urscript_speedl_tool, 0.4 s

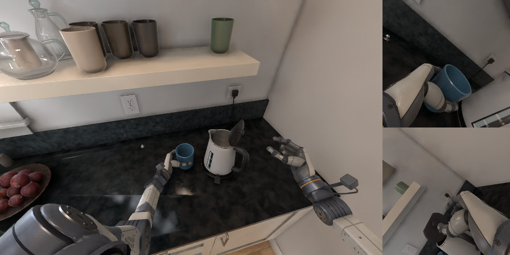R 288 398 366, -76 -8 64, 65 -3 76, 26, tips 15 18 124, 15 75 125, 6 44 74, -10 40 66, -22 39 59. L -30 635 501, 87 21 45, 46 0 -89, 84, tips 16 -1 125, 21 -102 125, 3 -96 125, -13 -98 122, -27 -95 107. Camera 707, 0 66 75, 100 0 0

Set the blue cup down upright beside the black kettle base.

speedl(in_tool([0.000, 0.000, 0.000, 0.00, 0.00, 0.00]), a=5) # right
rq_move(185) # right
set_thumb([0.000, 0.000, 0.000]) # right
set_index([0.000, 0.000, 0.000]) # right
set_middle([0.000, 0.000, 0.000]) # right
set_ring([0.000, 0.000, 0.000]) # right
set_little([0.000, 0.000, 0.000]) # right
speedl(in_tool([-0.001, 0.000, 0.000, 0.00, 0.00, 0.00]), a=5) # left
rq_move(19) # left
set_thumb([-0.001, 0.073, 0.001]) # left
set_index([-0.002, -0.029, -0.007]) # left
set_middle([-0.002, -0.034, 0.000]) # left
set_ring([0.000, -0.021, -0.001]) # left
set_little([0.000, -0.009, -0.005]) # left
